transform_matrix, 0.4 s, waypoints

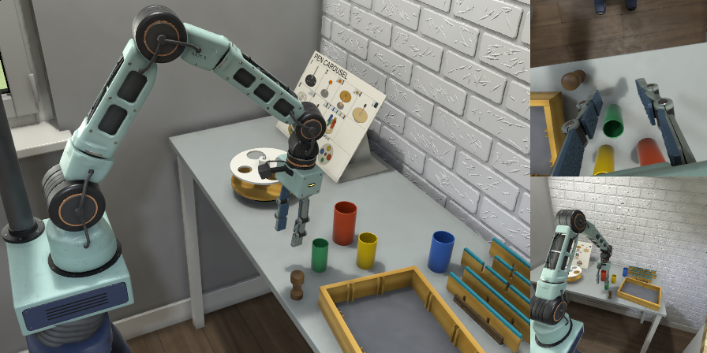R 479 -56 130, -11 4 -99, -14 99 5, 54. Base. Camera -19 -1025 958, 35 77 -53, 91 -41 0
matrix: -0.984 -0.139 -0.111 0.479 -0.144 0.989 0.039 -0.056 0.104 0.054 -0.993 0.130; gripper: 0.054
base: 0.000 0.000 0.000

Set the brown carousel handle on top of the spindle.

matrix: -0.800 -0.599 -0.017 0.463 -0.599 0.800 -0.002 -0.127 0.014 0.008 -1.000 0.122
